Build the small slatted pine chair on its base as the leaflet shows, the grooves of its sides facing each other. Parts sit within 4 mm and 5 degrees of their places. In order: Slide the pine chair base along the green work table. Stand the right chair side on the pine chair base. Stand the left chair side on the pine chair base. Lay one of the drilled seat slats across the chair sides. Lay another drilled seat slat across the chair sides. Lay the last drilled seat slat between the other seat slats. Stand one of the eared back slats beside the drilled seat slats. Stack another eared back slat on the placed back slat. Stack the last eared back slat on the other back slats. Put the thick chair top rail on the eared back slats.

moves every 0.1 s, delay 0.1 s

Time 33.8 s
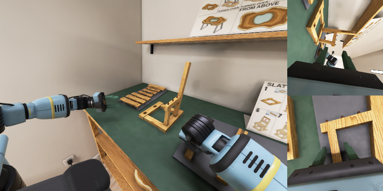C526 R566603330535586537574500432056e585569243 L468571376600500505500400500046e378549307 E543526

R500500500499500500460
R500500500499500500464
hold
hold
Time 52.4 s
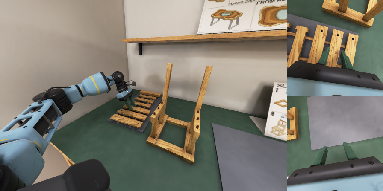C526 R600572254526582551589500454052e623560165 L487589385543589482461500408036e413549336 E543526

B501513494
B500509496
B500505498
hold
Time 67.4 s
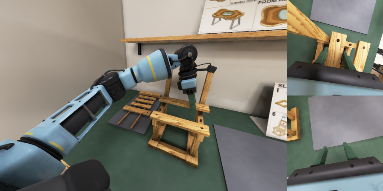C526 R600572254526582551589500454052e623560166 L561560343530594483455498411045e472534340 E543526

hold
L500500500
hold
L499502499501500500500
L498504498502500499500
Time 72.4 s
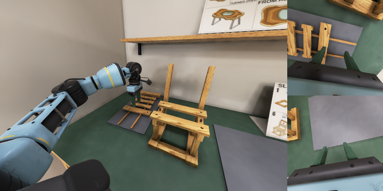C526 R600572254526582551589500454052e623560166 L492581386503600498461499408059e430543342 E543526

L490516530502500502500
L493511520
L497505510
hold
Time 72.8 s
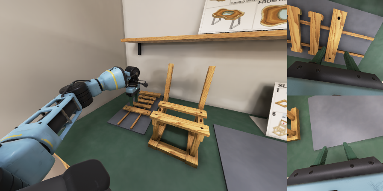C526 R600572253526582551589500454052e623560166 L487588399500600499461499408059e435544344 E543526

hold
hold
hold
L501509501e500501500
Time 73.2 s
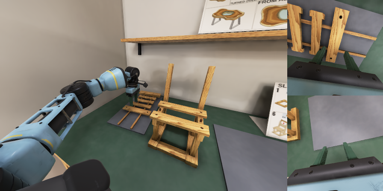C526 R600572254526582551589500454052e623560166 L487589399500600500461500408059e435545344 E543526

L502519502e500502500
L502524502500499500500e500506500
L502523502
L501521501
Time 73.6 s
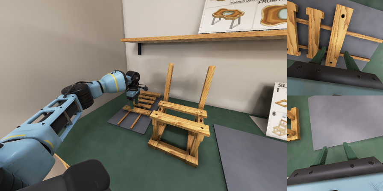C526 R600572253526582551589500454052e623560166 L488597400500600500462500408059e435546344 E543526

L500519500
L500511500
hold
hold
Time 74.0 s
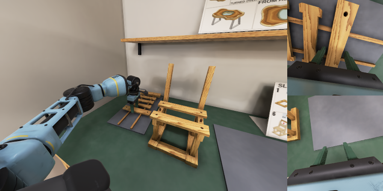C526 R600572254526582551589500454052e623560166 L488603400500600500462500407059e435549344 E543526

L500499500500500500460
L500499500500500500460
L500500500500500500460
L500500500500500500490
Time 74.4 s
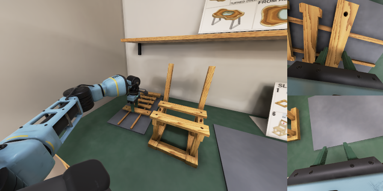C526 R600572254526582551589500454052e623560166 L488603400500600500462500407046e435549344 E543526

L500500500500500500490
L500500500500500500490
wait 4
L500488500
L500474498
L499464491500500502500
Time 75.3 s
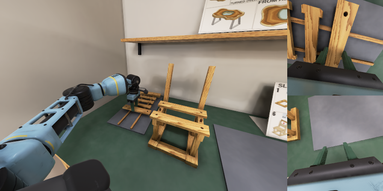C526 R600572253526582551589500454052e623560166 L488599400500600500462500407045e435548344 E543526

L498459483500499503500
L498455476500499504500
L498455473499499504500
L498455472499498504500
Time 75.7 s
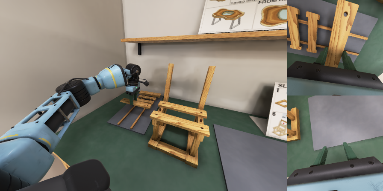C526 R600572254526582551589500454052e623560166 L487581392495600500463499407045e432542343 E543526

L498455472499498505500e496476495
L498455472499498505500e497467493
L499455471499498504500e498467492
L501455469499499504500e500465490
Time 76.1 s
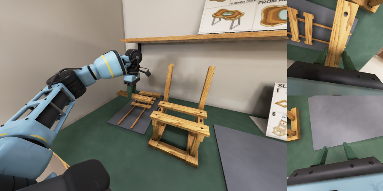C526 R600573254526582551589500454052e623560166 L486561380489599500466496406045e430532341 E543526

L505457469500499504500e502458486
L512462467500500503500e507460486
L520468465e512468488
L530479466499501500500e518477492
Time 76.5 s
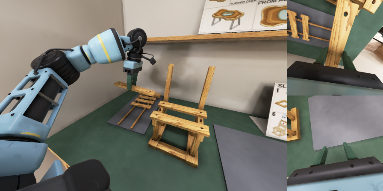C526 R600573254526582551589500454052e623560166 L490544366484599500467494406045e431515336 E543526

L539490468499502498500e523484495
L544501472500503496500
L546508475500504495500
L547513478500504495500
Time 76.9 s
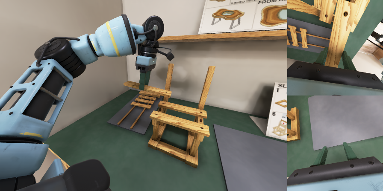C526 R600572254526582551589500454052e623560166 L507541352487599500464495407045e441508333 E543526

L548516479500504494500
L547517480500504494500e528500499
L546518481500504494500e529500498
L541520483500503495500e527503499
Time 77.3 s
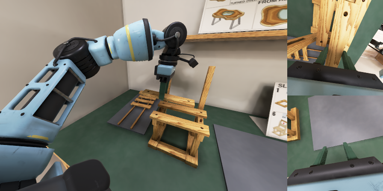C526 R600572254526582551589500454052e623560166 L528548343495600500458498409045e453508333 E543526

L532522486500502496500e521505500
L519523493
L506521499
L500512501
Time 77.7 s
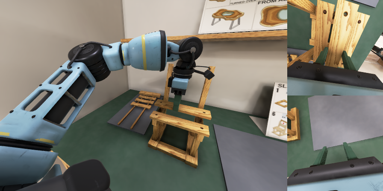C526 R600573254526582551589500454052e622560166 L539558338499600500455500411045e463510333 E543526

L499504500
hold
hold
L500500500
L500502501499501499500
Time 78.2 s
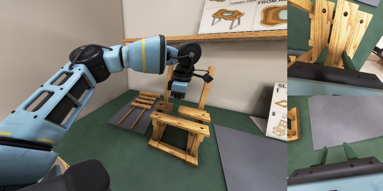C526 R600573254526582551589500454052e623560166 L539560338500600500455500411045e462511334 E543526

L500505501
L500505501
L500505500
L500505500
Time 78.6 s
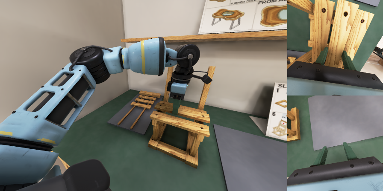C526 R600573254526582551589500454052e623560166 L539561338501600499454500411045e462512335 E543526

L500505500
L500505500
L500505500
L500505500
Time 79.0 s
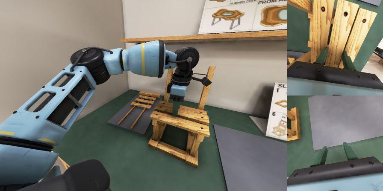C526 R600573254526582551589500454052e623560166 L539563338501600500454500411045e462513335 E543526

L500505500
L500500500
hold
hold
hold
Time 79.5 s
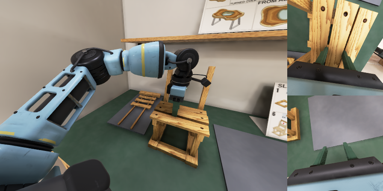C526 R600573254526582551589500454052e623560166 L539564338501600499454500411045e462513335 E543526

hold
hold
L500500500500500500510
L500500500500500500509
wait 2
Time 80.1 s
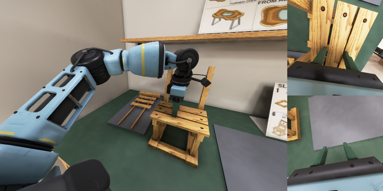C526 R600573254526582551589500454052e623560166 L539564338500600499454500411054e462513335 E543526

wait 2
L499487500
L496474500500498499497
L487469499501493495500
L476471500502489492500e465498503
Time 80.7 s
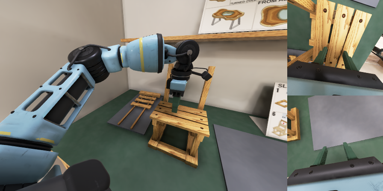C526 R600573254526582551589500454052e622560166 L538557338502600500457501410051e461511335 E543526

L470473501502487491500e460505505
L469475502502485491496e461511506
L469476502502485490500e462513505
L469476502502485490500e463512502
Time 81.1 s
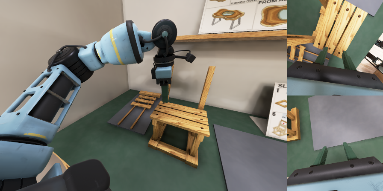C526 R600572254526582551589500454052e623560166 L525545339516599505477509403047e445513336 E543526

L469479503502485491500e466512500
L469483505502486491500e468514499
L469488508502486490500e468518499
L470494511502485491500e468520498
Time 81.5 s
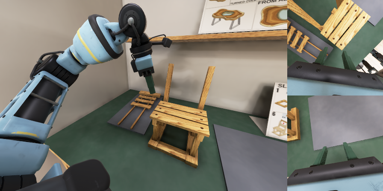C526 R600572254526582551589500454052e623560166 L512536341529595514501514401047e429518337 E543526

L470502514502485491500
L470511517501485491497
L471521521501485491497
L473530525501486491500
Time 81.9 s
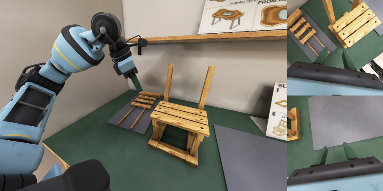C526 R600572254526582551589500454052e623560166 L498538347538589524526515405044e414528334 E543526

L475537527501487492500
L477541527500487493500
L480542527500487494500
L483541528500487494500
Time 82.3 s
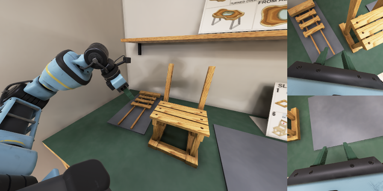C526 R600572254526582551589500454052e623560166 L488555359542584533546511412044e398541328 E543526

L490540529499485495500
L497539529499483496500
L506536528498482497500
L512533526497482498500
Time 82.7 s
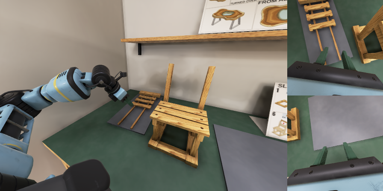C526 R600572254526582551589500454052e623560166 L484572371539582541566506425044e392547323 E543526

L517530525496482500500
L521527523496483500500
L522526522496483500500e533495522
L521524521497484501500e534495520
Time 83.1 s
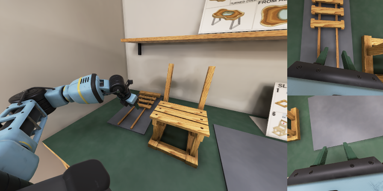C526 R600572254526582551589500454052e623560166 L492586382528585545584501445044e402546331 E543526

L517519517497487501500e529497516
L513514512498490500500e522498511
L507506506499495500500e512499505
hold
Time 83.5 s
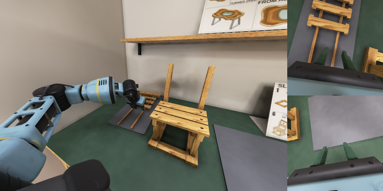C526 R600573254526582551589500454052e623560166 L499593389519587546592500461044e414545338 E543526

hold
hold
L500501500
L500503500
L500504500
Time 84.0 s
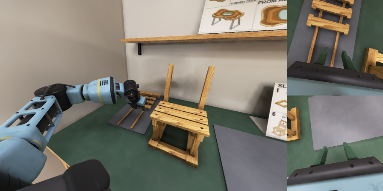C526 R600572254526582551589500454052e623560166 L499594389519587546592500461044e415545338 E543526

L501505500
L501506500
L501506500
L500505500
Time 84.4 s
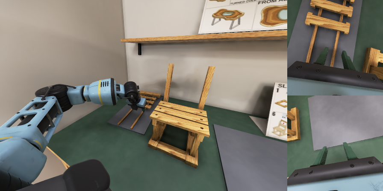C526 R600573254526582551589500454052e623560166 L499596389519587546592500461044e415545338 E543526

L500506500
L501506500
L501506500
L501505500
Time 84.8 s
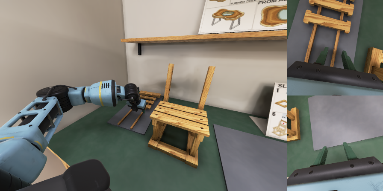C526 R600572254526582551589500454052e623560166 L499598389519587546592500461044e416546338 E543526

L500505500
L500506500
L500506500
L501505500
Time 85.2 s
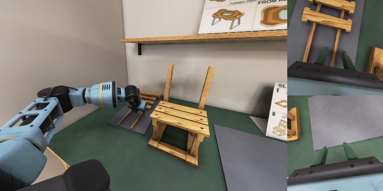C526 R600572254526582551589500454052e623560166 L499601389519587546592500461044e416547338 E543526

L501505500
L500506500
L500506500
L500505500
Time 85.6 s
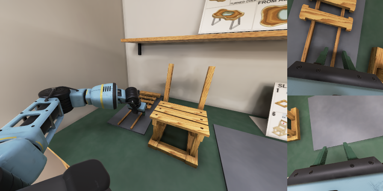C526 R600573254526582551589500454052e623560166 L500603389519587546592500461044e416548339 E543526

L500505500
L500506500
L500506500
L500505500
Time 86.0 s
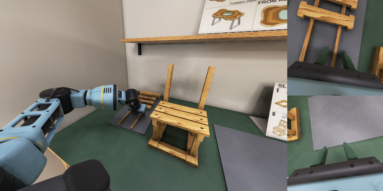C526 R600572254526582551589500454052e623560166 L500606389519587546592500461044e416548339 E543526

L500500500
hold
hold
hold
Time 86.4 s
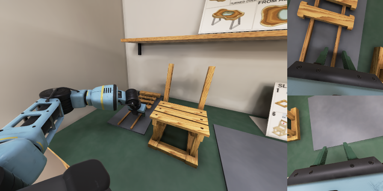C526 R600573254526582551589500454052e623560166 L500606389519587546592500461044e416548339 E543526

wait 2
L500499500501500500460
L500499500501500500460
L500499500500499499461
hold
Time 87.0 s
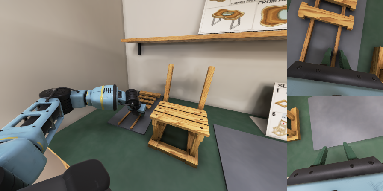C526 R600572254526582551589500454052e623560166 L500605389519586547592500461018e416548339 E543526

L500500500500500500500
hold
hold
L497500494
L495500487
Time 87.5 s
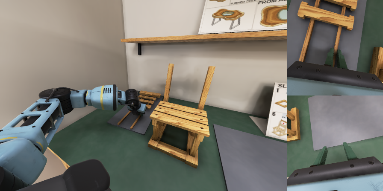C526 R600573254526582551589500454052e623560166 L500605388519586547592500461012e416548338 E543526

L493500483
L493500483
L493500483
L493501484
